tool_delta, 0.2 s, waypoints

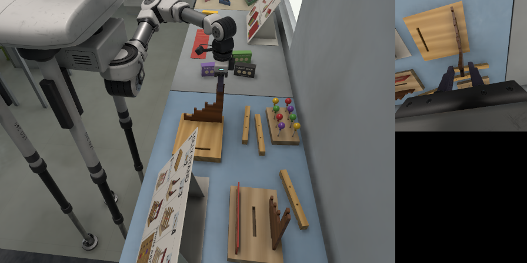R 82 628 864, 0 100 0, 10 0 99, 34. Base. Camera 856, -1 71 70, 100 1 0

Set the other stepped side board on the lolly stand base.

R492477459500500508500 B500500500
